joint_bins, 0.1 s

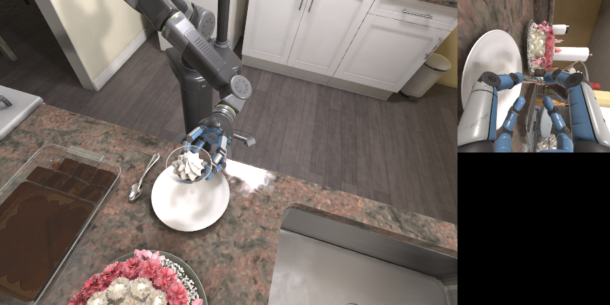R joints -117 -50 -112 113 38 -77 -15, 617 -260 996, 64 -75 -18, -46 -55 69, 52, tips 0 -34 147, 33 0 146, 0 34 146, -34 0 147. Camera 884 -366 1493, -46 32 -83, 48 88 8

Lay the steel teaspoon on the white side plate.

139 139 141 136 146 135 123 86 128 129 128 127 128 128 128 128 128 129 128 128
